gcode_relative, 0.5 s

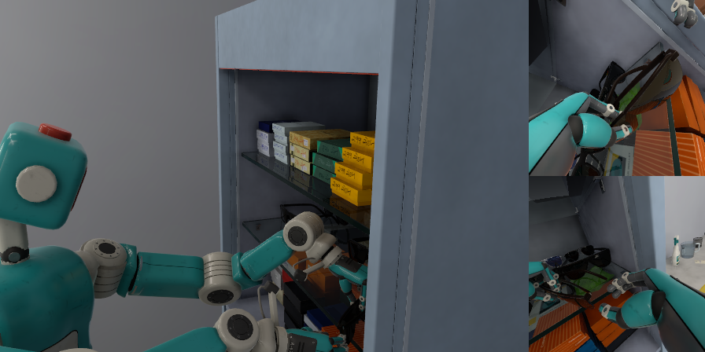R 448 184 38, 15 92 -37, 99 -16 0, 14, tips 10 19 82, 16 43 83, 4 43 83, -7 26 44, -14 25 39. L 465 306 31, 27 5 -96, -96 10 -26, 0, tips 9 -23 83, 16 -32 83, 3 -35 83, -6 -28 39, -14 -27 35. Camera 624 -417 435, -42 88 -23, 90 43 0

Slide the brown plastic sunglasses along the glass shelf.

T1 G91 G1 X2.0 Y2.3 Z-1.3 A-0.3 B0.0 C0.3 S14.4
T2 G91 G1 X5.4 Y-6.3 Z0.6 A0.1 B0.3 C-2.5 S0.0
T2 M100 (thumb) 0.9 -1.1 -1.0
T2 M100 (ring) 0.0 0.1 -1.0
